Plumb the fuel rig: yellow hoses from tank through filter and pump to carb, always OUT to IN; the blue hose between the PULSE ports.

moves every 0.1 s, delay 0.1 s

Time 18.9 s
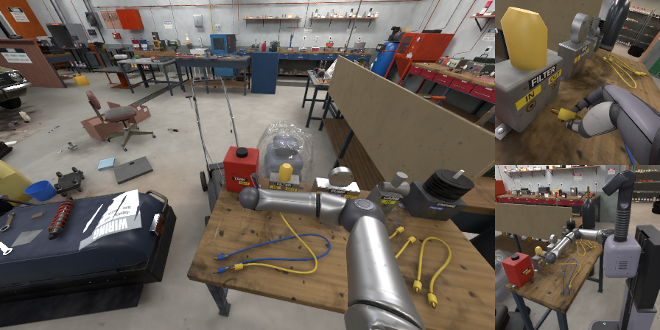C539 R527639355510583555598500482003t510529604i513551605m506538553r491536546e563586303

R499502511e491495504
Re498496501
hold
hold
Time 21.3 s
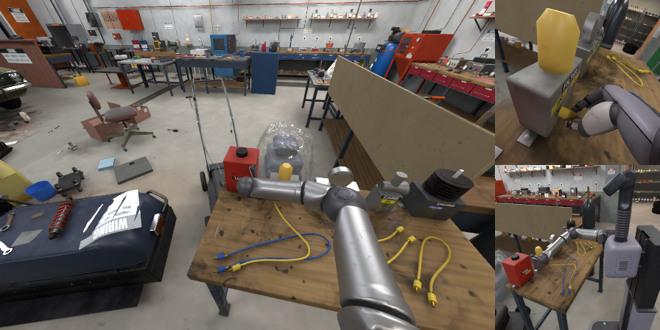C539 R526640368512583554597501477003t512529604i513552606m506538553r491536546e554581308

R500499513504500516500
R500499513505500520500
R500499510505499523500t505527486
R500499510505499524500
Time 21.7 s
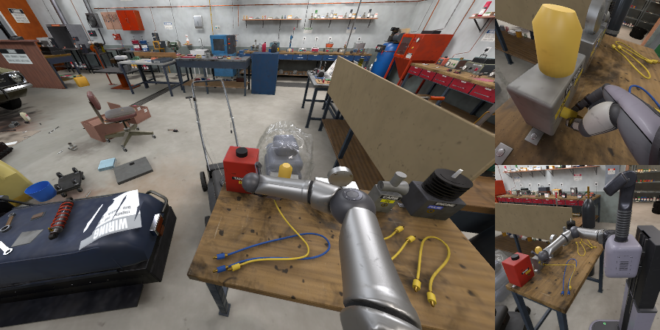C539 R526640369497582557595520476002t509532604i512554606m506538553r491536546e560581306

R501500508505499523500
R501501503504499517500
R502502497
R501502497
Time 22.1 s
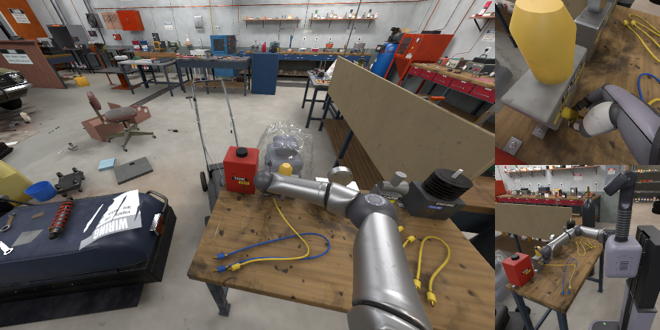C539 R526640369481577560589539478002t509532603i512554606m506538553r491536546e568581302

hold
hold
hold
hold
Rt503515495i503484495
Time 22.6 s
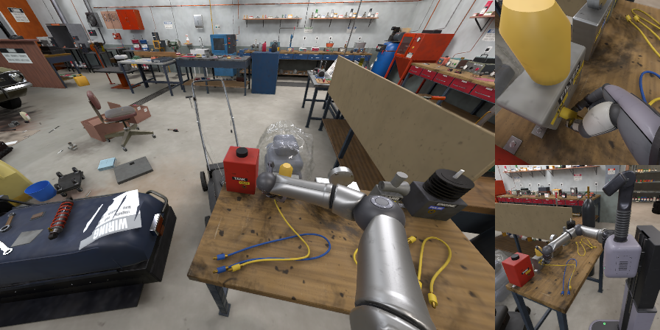C539 R527640368480577561589541478003t510530604i513553606m506538553r491536546e569581301

R499500499t500501500i500501500
Rt500499500i500502500
Rt500498500i499503500
Rt500497499i499503499
R499500499t501492500i500505500m500500502r500499502
Rt502493500i500503499m500497504r500499504
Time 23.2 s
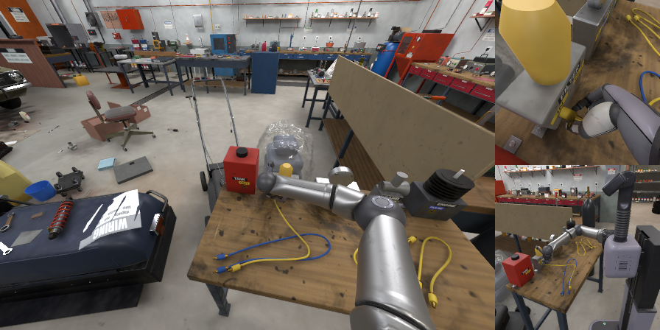C539 R527640367479577561589541479007t510527604i512556606m506538553r491536546e570581300

Ri500501500m500498506r500500505
Rt502498500m500499506r500499505
Ri500499500m500501505r500499504
R499498498m500500502r500499504
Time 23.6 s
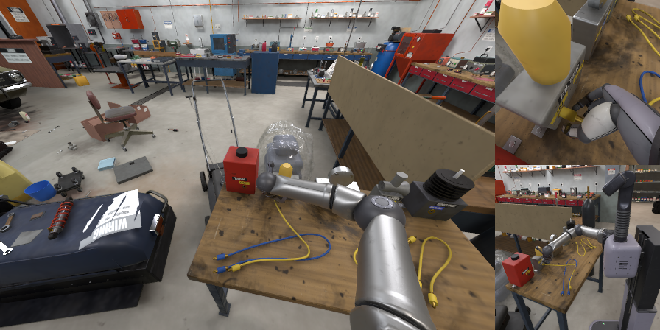C539 R527640367479577561589541479014t512521604i512559606m506536559r492535552e570581300

R500495497m500500502
R501491493501498500500m500501501
R503485489501495499500
R502482484501489498500m500501501
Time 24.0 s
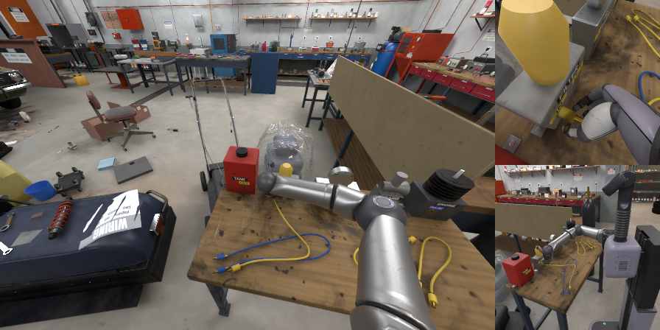C539 R527639366479577561589541480014t512520604i512559605m506536562r492534555e571580299

R501482481502483496500
R498485479502478495500
R495488478503476495500
R492491478503475495500
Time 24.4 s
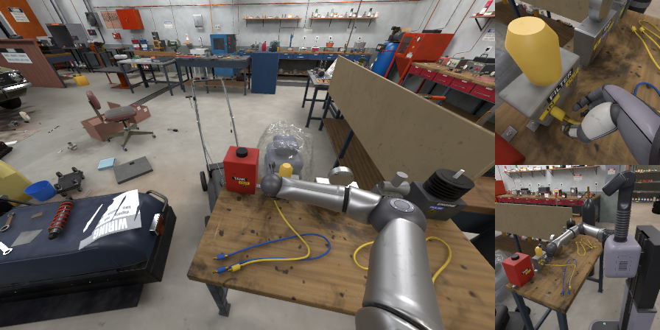C539 R527634362472576558592538494015t512520604i512559605m506537562r492534556e576578296

R490493478504475496500
R490495477504475496500
R489496477504475496500
R489496477504474496500e519504481
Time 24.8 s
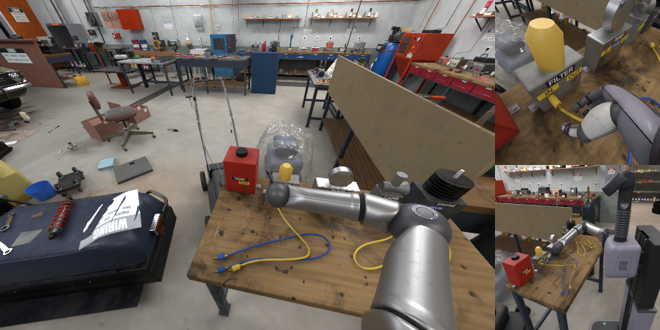C539 R524632355461576552592533521015t512520604i512559605m506537562r492534556e582576291

R489497477505474497500
R489498478505474497500
R489498478505475498500
R488498478505475498500
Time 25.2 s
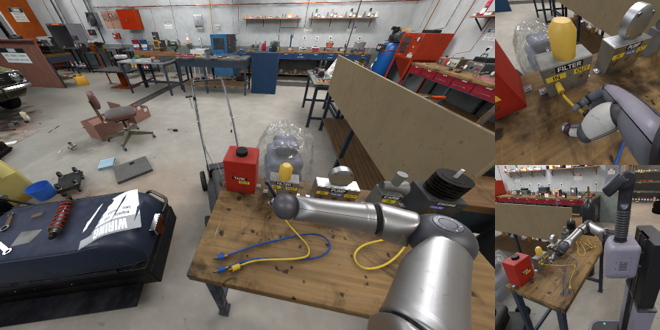C539 R520631346449575542582527550015t512520604i512559605m506537562r492534556e589577283

R488498477505475498500
R488499477506475499500
R489499478506474499500
R489500478506474500500
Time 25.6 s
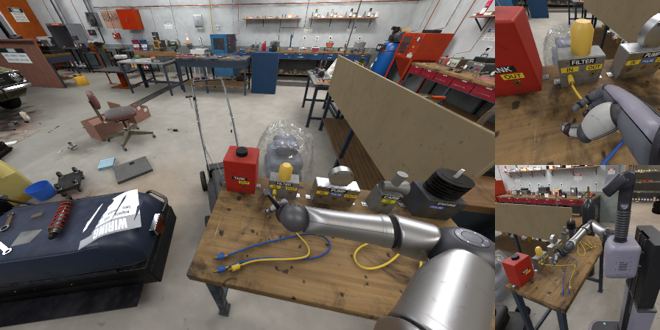C539 R516630339441574531565522572015t512520604i512559605m506537562r492534556e594578276

R489500478506474500500
R488500478506475500500
R488500478505475501500
R488500479505475501500
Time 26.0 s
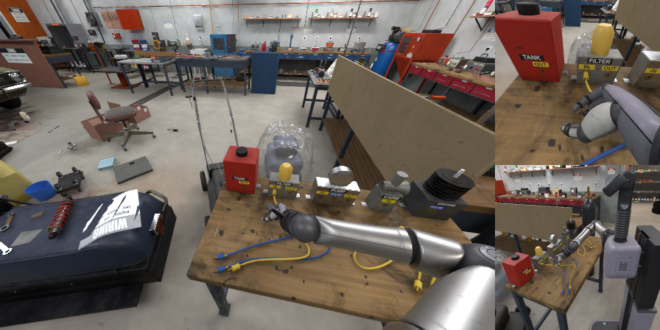C539 R513630332434573518543517589015t512520604i512559605m506537562r492534556e598579269

R488500479505475502500
R488500478506474502500
R488500479505475502500
R488500479505475502500
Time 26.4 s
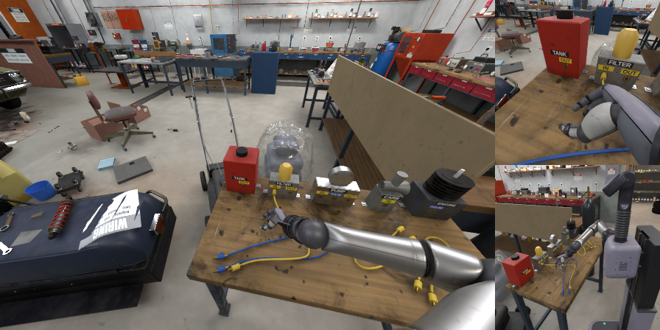C539 R509630325430571503516512598015t512520604i512559605m506537562r492534556e600580264

R488500479505475503500
R488500479505474503500
R487501479504474504500
R486501478504475504500
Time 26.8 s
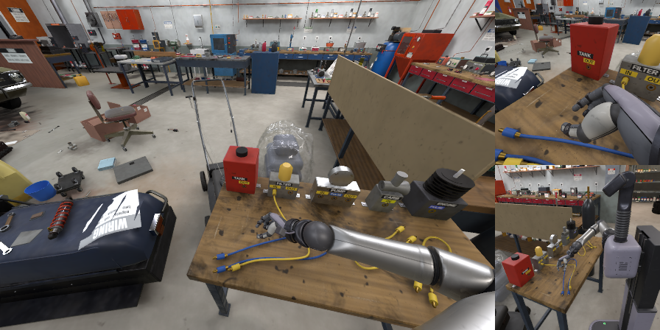C539 R506631318429569489492507599015t512520604i512559605m506537562r492534556e601580262

R486502477504476504500
R484506474504480503500
R482513469
R482520471501494501500
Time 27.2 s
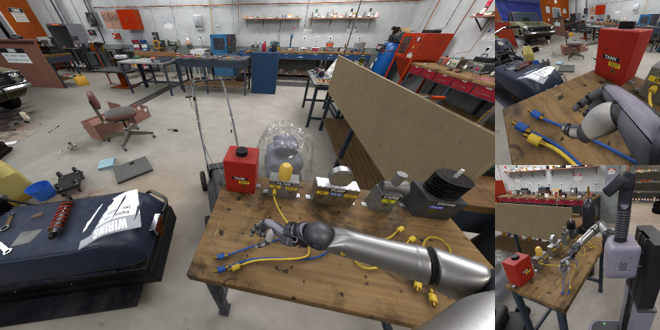C539 R502631311431567473466503594015t512520604i512559605m506537562r492534556e600580262

R486525478
R491522487
hold
R497507497
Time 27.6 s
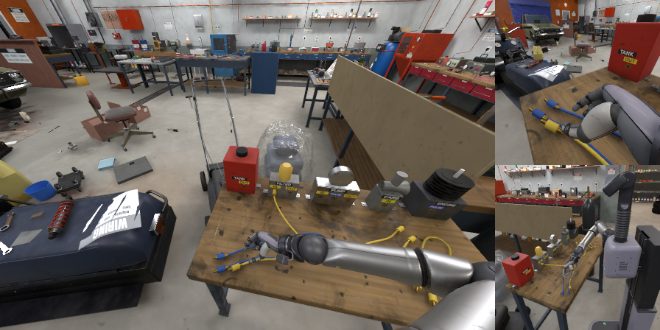C539 R498639303432567470461501592015t512520604i512559605m506537562r492534556e599582266

R498502499
hold
hold
hold
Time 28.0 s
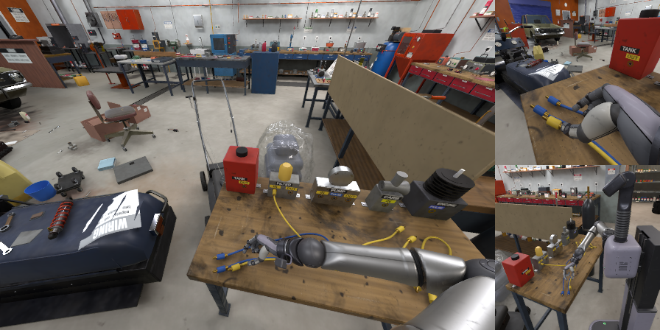C539 R497640303432567470461501592015t512520604i512559605m506537562r492534556e599582266

R492505497
R485511494
R479518492
R478521492
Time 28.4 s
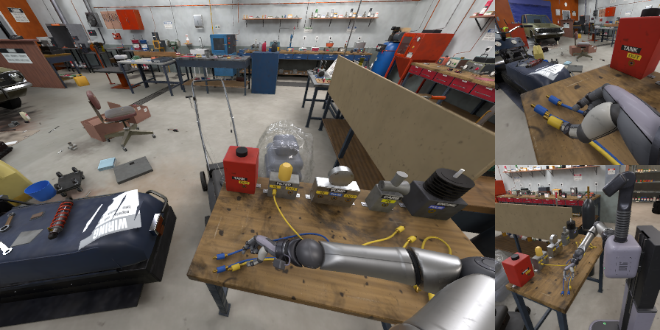C539 R495642302432567470461502592015t512520604i512559605m506537562r492534556e597584270

R482520494500501500500
R487517494
R494511494
R499506493
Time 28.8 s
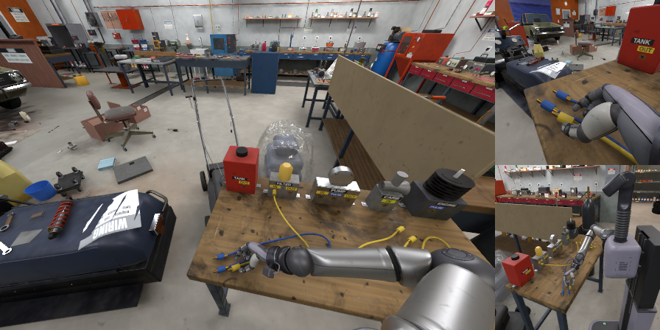C539 R490648300432567470461502592015t512520604i512559605m506537562r492534556e595588274

R502502491
R504501491
R504502492
R504503494
